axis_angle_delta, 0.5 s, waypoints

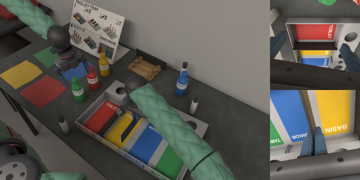R 540 -254 138, 0 0 -100, -10 100 0, 3. L 506 63 222, 2 -21 -98, 99 -13 5, 110. Base. Camera 121 -577 922, 52 41 -75, 62 -79 0

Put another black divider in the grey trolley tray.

right position: -0.6 -0.4 -4.0; rotation: 0.48 0.72 0.51 0.1; gripper: 0.0
left position: 0.0 0.0 0.0
base: 0.0 0.0 0.0
